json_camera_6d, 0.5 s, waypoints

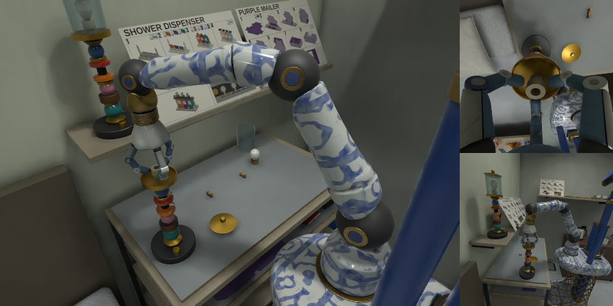R -186 50 752, 5 84 54, 100 -7 1, 40, tips 0 -29 132, 24 14 132, -25 13 132. Base. Camera 734, -5 -84 -54
{"arm": {"position": [-0.186, 0.050, 0.752], "rotation": [-0.045, -0.535, 0.844, 0.998, -0.066, 0.011], "gripper": 0.040, "thumb": [0.000, -0.029, 0.132], "index": [0.024, 0.014, 0.132], "middle": [-0.025, 0.013, 0.132]}, "base": [0.000, 0.000, 0.000]}

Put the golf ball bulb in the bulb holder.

{"arm": {"position": [-0.181, 0.030, 0.744], "rotation": [-0.084, -0.532, 0.843, 0.995, -0.087, 0.044], "gripper": 0.052, "thumb": [0.000, -0.034, 0.134], "index": [0.030, 0.017, 0.135], "middle": [-0.029, 0.017, 0.135]}, "base": [0.000, 0.000, 0.000]}
